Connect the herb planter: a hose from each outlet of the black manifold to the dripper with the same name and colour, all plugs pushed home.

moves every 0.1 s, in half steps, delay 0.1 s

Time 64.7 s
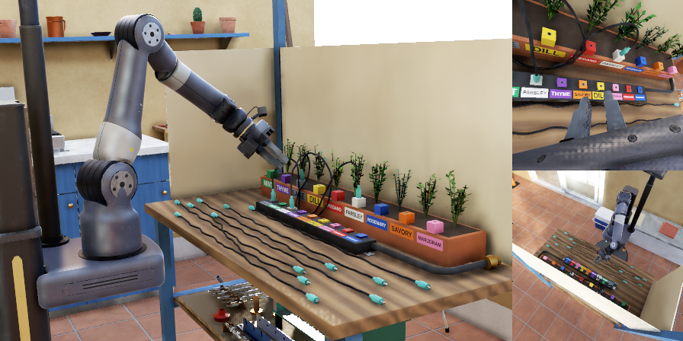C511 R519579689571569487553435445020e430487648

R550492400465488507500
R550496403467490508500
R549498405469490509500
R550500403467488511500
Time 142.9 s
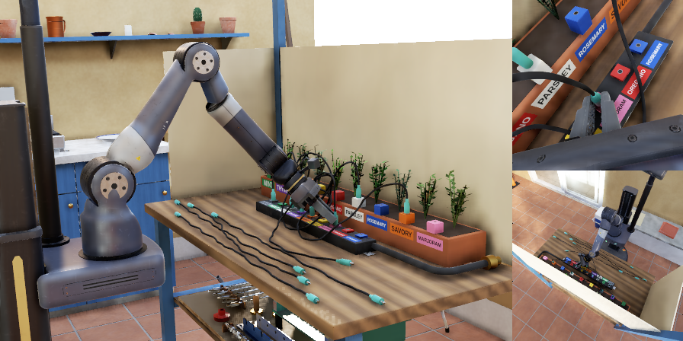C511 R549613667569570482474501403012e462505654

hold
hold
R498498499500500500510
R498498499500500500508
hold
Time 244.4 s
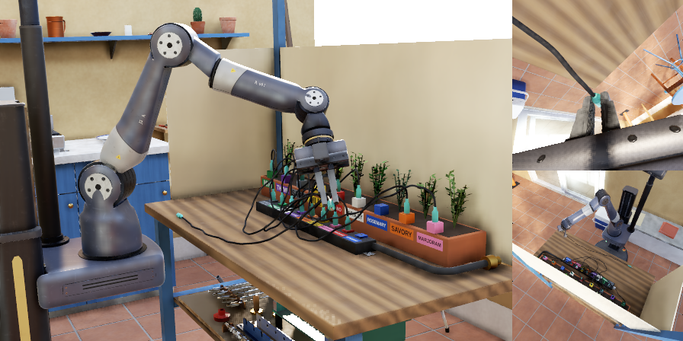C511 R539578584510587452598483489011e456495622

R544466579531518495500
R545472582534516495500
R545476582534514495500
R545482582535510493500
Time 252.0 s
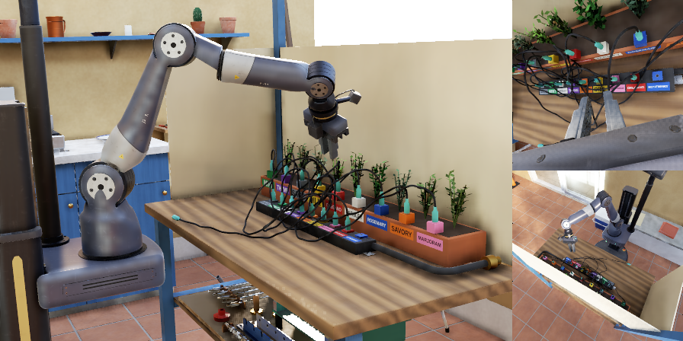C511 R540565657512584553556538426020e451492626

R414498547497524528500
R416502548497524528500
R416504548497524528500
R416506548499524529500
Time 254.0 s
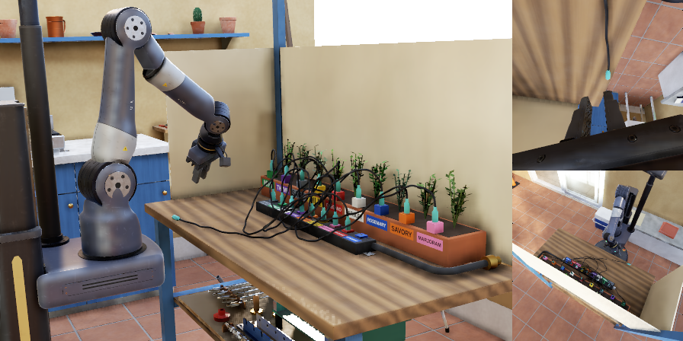C511 R451592709468579553433521429020e425484640

R447566538500524527500
R457570536498524526500
R466568530498522523500
R478556524500516517500
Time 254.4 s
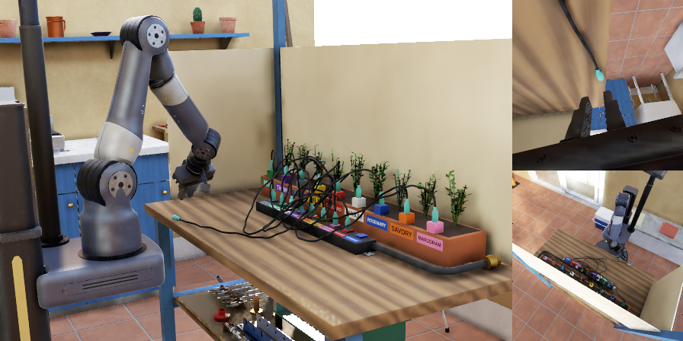C511 R441607717463573558419505442020e435490654

R487542515499510512500
R493526507500506507500
R495514504
R496506502
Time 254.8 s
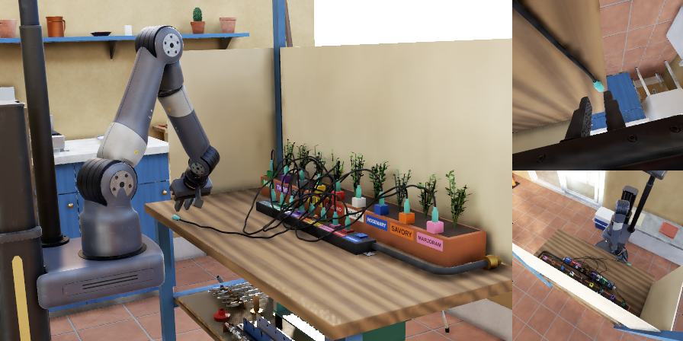C511 R439614719462571560416500446020e440494661

hold
R501500498
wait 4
R502500497
hold
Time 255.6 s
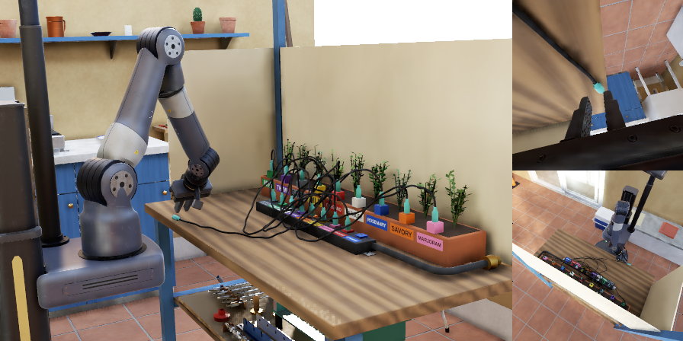C511 R439615719462571560416500446020e440495661

hold
R497500500
R489512512500492500500
R480524525500484500500
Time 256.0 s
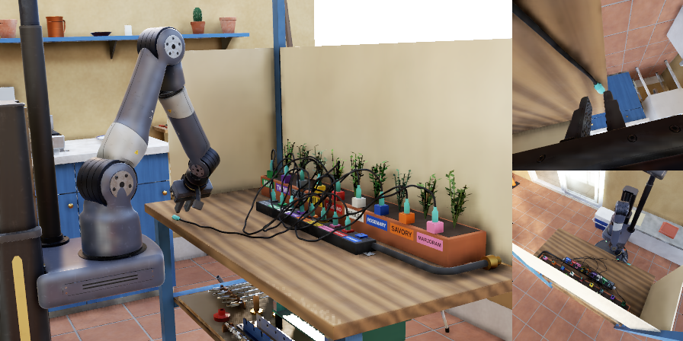C511 R439615720462571559416500446020e441496663

R477528528500484500500
R482526521500490500500
R487520515
R491516509
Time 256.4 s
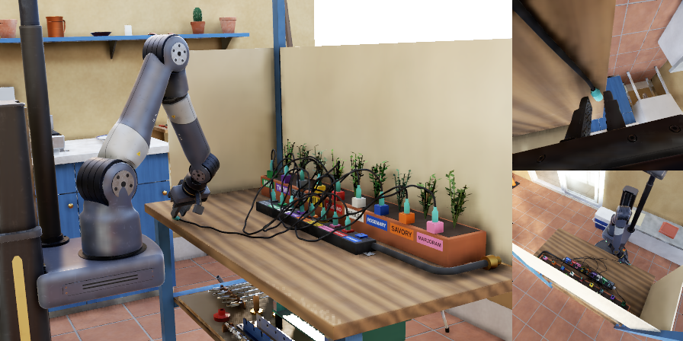C511 R435621725456571555422500438020e443500670

hold
hold
R501500498500500500480
hold
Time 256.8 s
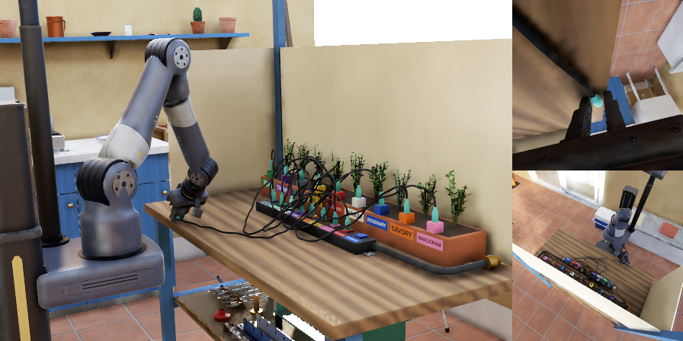C511 R434623726456571555422500438019e443501672

hold
hold
R498498499
R498486499501500498500
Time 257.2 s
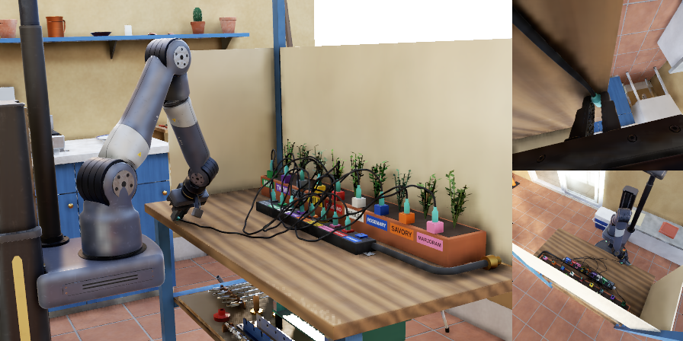C511 R434623726456571555422500438012e443501672

R500470497502500497500
R501448496507498490500
R504426495510494483500
R513412489512492477500
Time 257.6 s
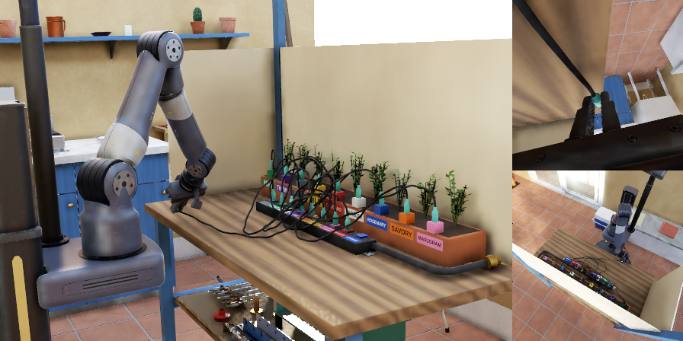C511 R434612726460571557423508436012e436494663

R524406480514490471500
R543416464513490468500
R558426453512490467500
R569440446509490467500
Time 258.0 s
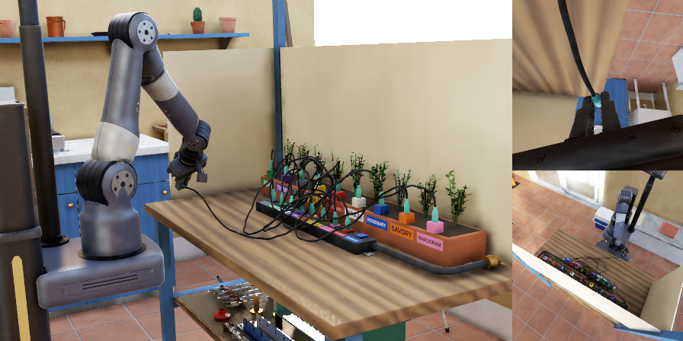C511 R443594719473573562433532433012e424484643

R574452442507490466500
R579458439507490466500
R580464437505490466500
R581470435503490465500
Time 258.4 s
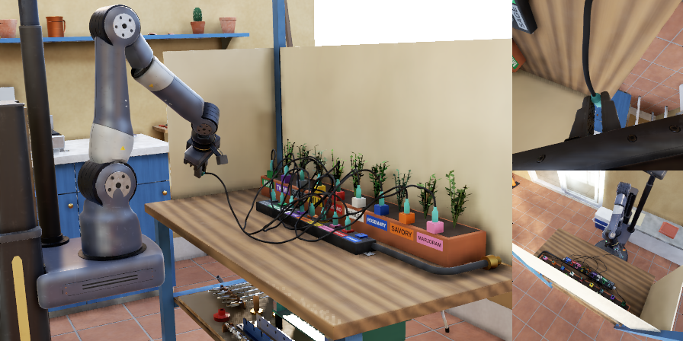C511 R460584706487575565449551431012e417482633

R584474435501490464500
R583480437500490466500
R586484436497490466500
R586486436496490465500
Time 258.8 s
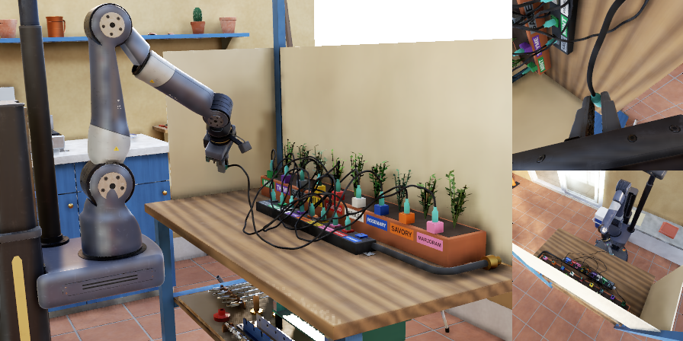C511 R478579692502576565470563428012e416482629

R587488435496490465500
R588492433493490465500
R587496432492490467500
R588500433490490466500
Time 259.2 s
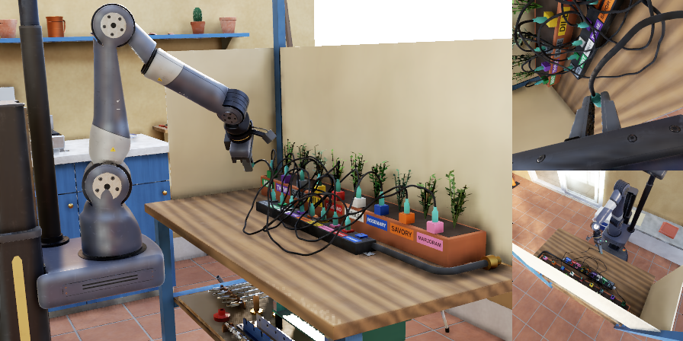C511 R497577678516576563493565424012e420482629

R588502433489492465500
R587504435486492468500
R585508433485492469500
R585512433483490468500
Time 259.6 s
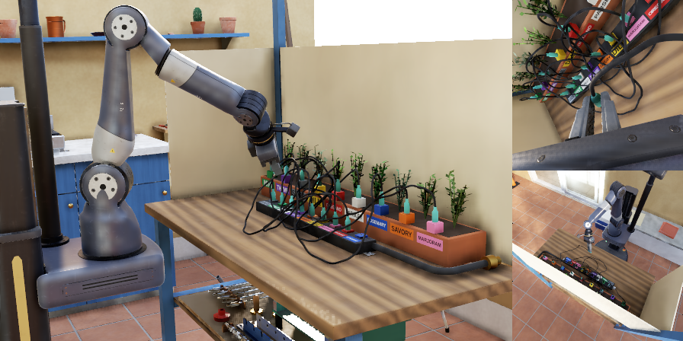C511 R517578663531575558514556419012e429484627

R584516435482490467500
R585522438481492469500
R583526439480494470500
R583534444478492472500
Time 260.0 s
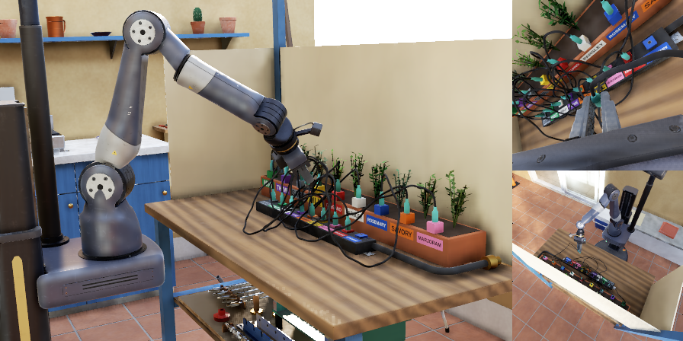C511 R535582650545574550531539413012e441488624

R582544451477492474500
R581558463476494475500
R576564474476494475500
R562566486476494478500
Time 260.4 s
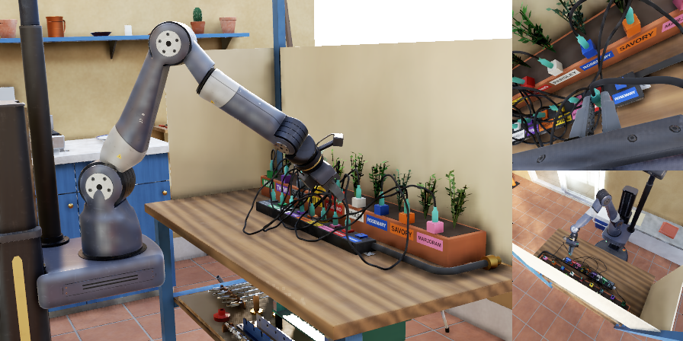C511 R553594641557572540542516411012e457496622

R547560497479494482500
R533546506484496488500
R520532507492500494500
R511520505497500498500
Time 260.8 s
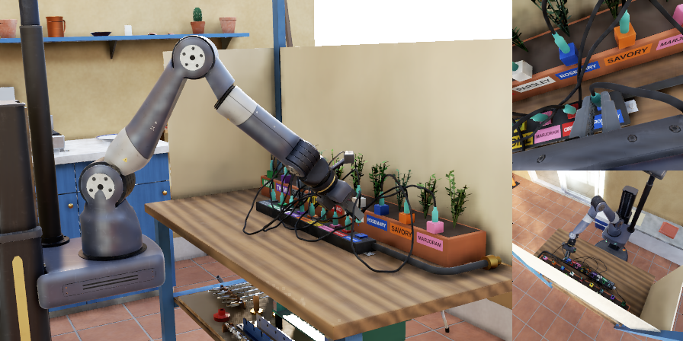C511 R562605641562571533546501411012e466502624

R505512504498500499500
hold
hold
hold
hold
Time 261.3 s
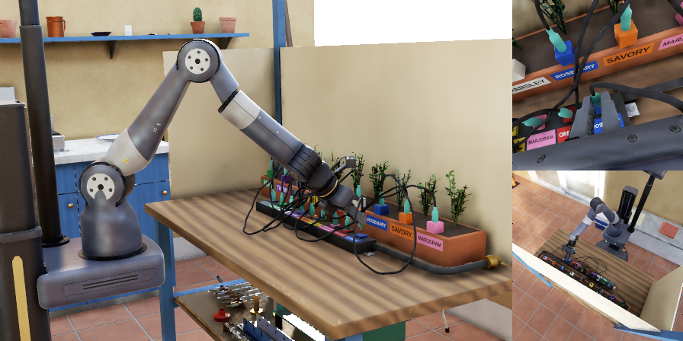C511 R562607642563571532546500411012e468503624

hold
R497498500
hold
hold
R497500500
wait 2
R499506502502500497500
R497514500
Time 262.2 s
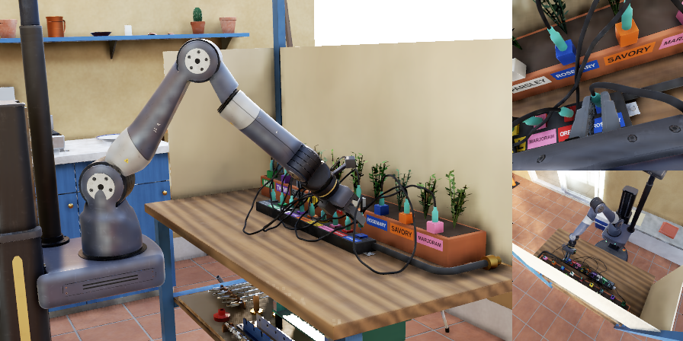C511 R562608642563570533546501411012e468504624

R498516499
R498516499
R498518499
R498524499498500503500
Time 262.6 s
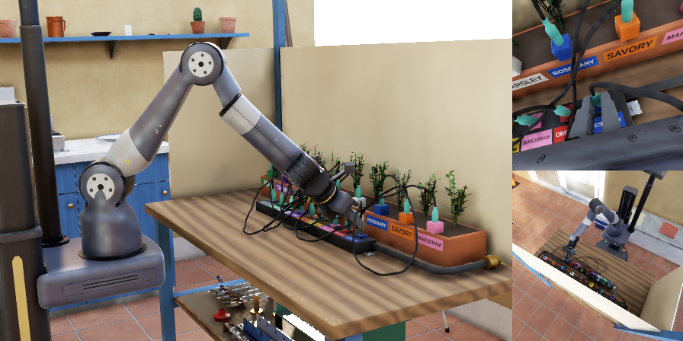C511 R562610642564569533545501411012e470505624

R496534499497500508500
R494538501496500509500
R494542501496500509500
R493540500
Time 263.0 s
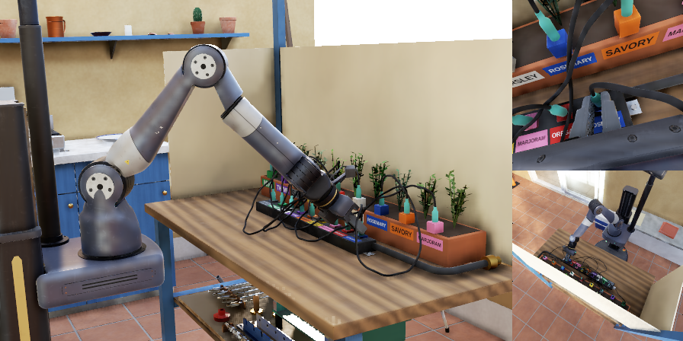C511 R562613642563570533546500411012e471507624

R493542500496500509500
R494538501
R494526501498500506500
R494514501500500503500
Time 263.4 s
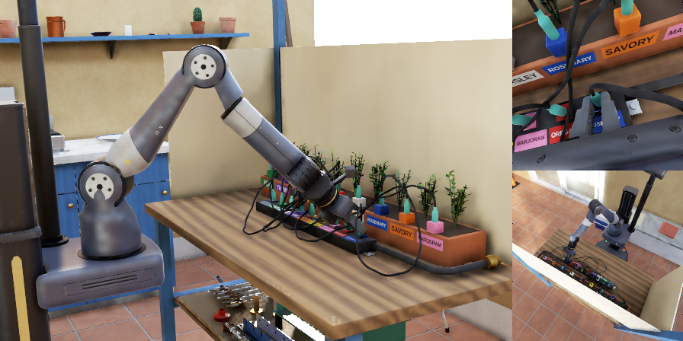C511 R562613642563570533546500411012e471507624

R494504501
R497498500500500500500
R497496500
hold
